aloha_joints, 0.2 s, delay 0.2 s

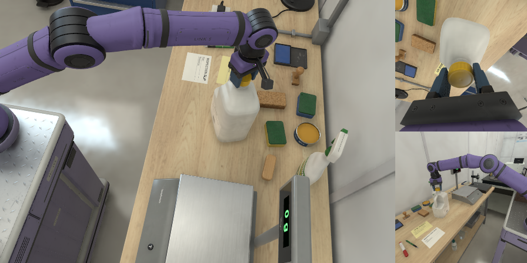R joints 81 55 16 45 -13 82 -110, 446 -860 280, 0 0 -100, -66 75 0, 47. Camera -128 -756 993, 46 0 -89, 15 -99 7
[1.407, 0.953, 0.279, 0.781, -0.229, 1.425, -1.927, 0.50]

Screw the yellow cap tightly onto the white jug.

[1.422, 0.976, 0.310, 0.815, -0.259, 1.388, -1.912, 0.36]
